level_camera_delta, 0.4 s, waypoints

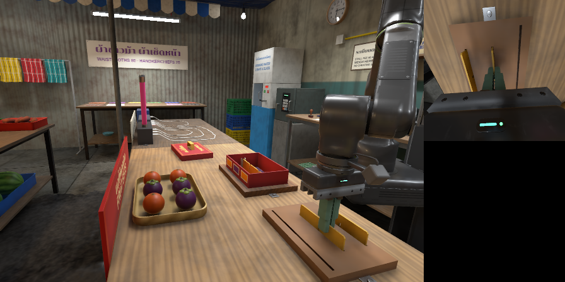R 238 273 417, 0 100 0, -96 0 -28, 2. Base. Camera 316, 0 24 97, 100 -1 0

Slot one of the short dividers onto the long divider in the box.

R500470501500499500498 B500500500
